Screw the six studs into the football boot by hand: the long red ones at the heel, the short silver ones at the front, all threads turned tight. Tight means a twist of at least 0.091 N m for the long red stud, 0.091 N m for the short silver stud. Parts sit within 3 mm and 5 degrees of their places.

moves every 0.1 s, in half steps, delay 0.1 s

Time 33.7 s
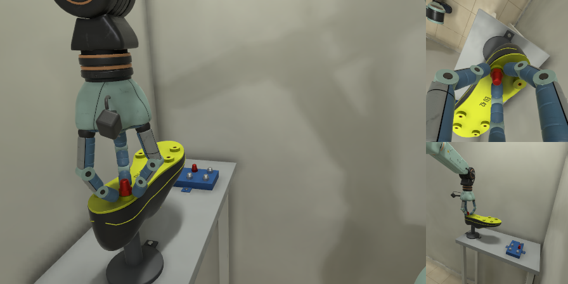C520 R468548334500600500403500523022t500481646i517509647m483510646e552464328

hold
Ri495498500m504498500
Rt500505500i495497500m504498500
Rt500499500i499499500m502499500
Rt500505498i493496496m506496497
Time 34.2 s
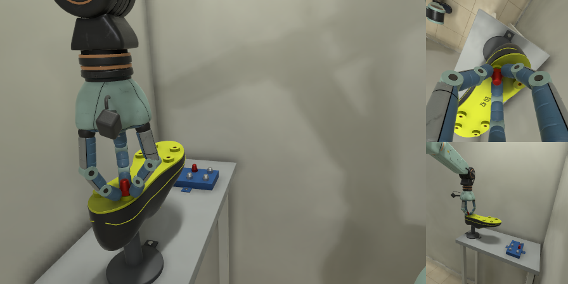C520 R468548334500600500403500523014t500486647i512507648m487508647e552464328

R498500501t500510494i487492491m513492492
Rt500515492i482489488m517490488
Ri483490489m517491489
Rm516491490
Rt500513493
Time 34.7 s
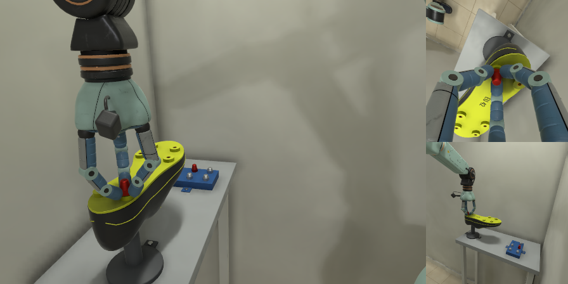C520 R468549334500600500403500523011t500486646i511506646m488506646e552464328

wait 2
R500498500500506500500
R500498500500514500500
R500498500500532500500
R500498500500552500500
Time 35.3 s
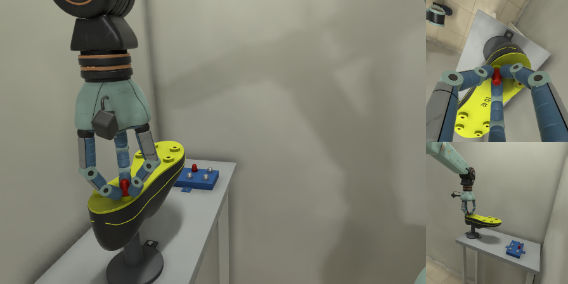C520 R468549334500600500405500531011t500486646i511506646m489507646e552464328

R500498500500574500500
R500498500500590500500
R500498500500596500500
R500498500500598500500
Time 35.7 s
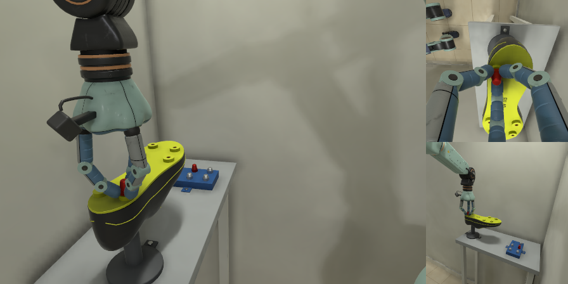C520 R468549334500600500438500579010t500486646i511506646m489507646e552464328

R500498500500598500500
R500498500500600500500
R500498500501598502500i483493490m515490490
R502498499501598502500
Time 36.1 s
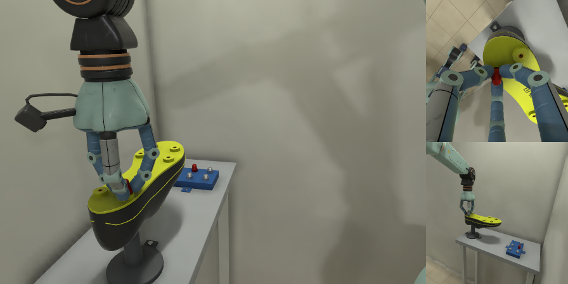C520 R468549334500600500508500600010t500486646i511506646m489507646e552464328

R500498500500598500500
R500498500500596500500
R500498500500582500500
R500498500500566500500m513488490
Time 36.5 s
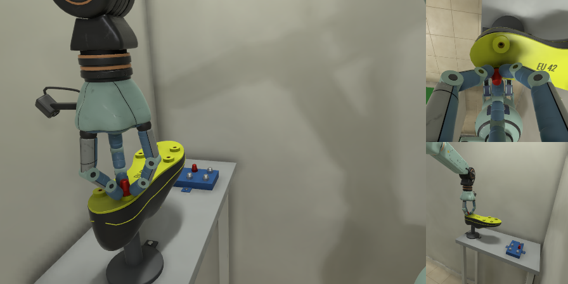C520 R468549334500600500571500570011t500487646i512505646m490508646e552464328

R500498500500544500500
R500498500500526500500i481496490m511485491
R500498500500512500500
hold
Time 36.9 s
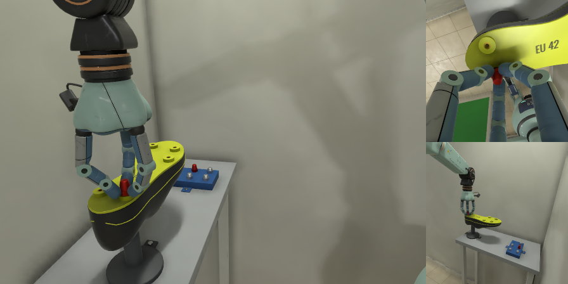C520 R468549334500600500589500547011t500487646i513504646m491509645e552464328

Ri479497490m510484491
hold
hold
Ri479498489m510483491
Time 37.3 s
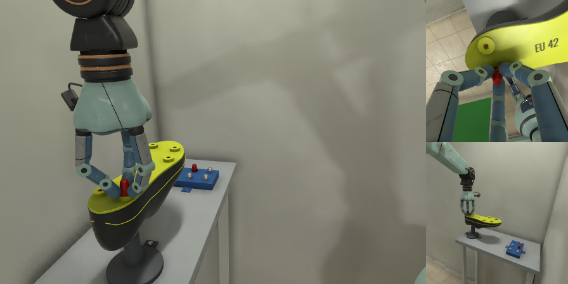C520 R468549334500600500589500546011t500487646i513504646m490509646e552464328

hold
R500496500
Rt501513493i479498489m510482490
hold
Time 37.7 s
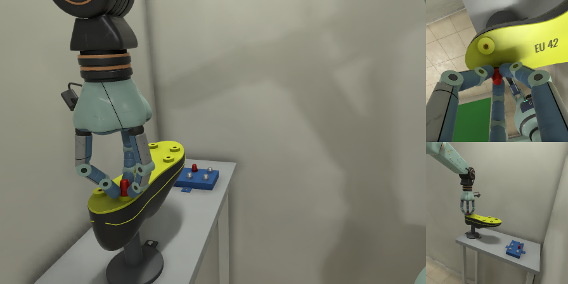C520 R468548334500600500589500546011t500487646i513505646m490509646e552464328

hold
R500496500500500500500t500507497i490498496m506493496
R500494500500498500500t500501500i500499500m500501500
R500488500t500498500i502501500m498501500
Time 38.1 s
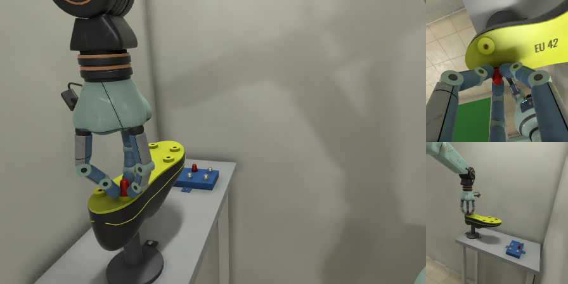C520 R468548334500600500588500547012t500486646i513505646m489509646e552464328

R500480500t500496500i503502500m497502500
R503474500
R500472500i503502500m497501500
R500482500i501502500
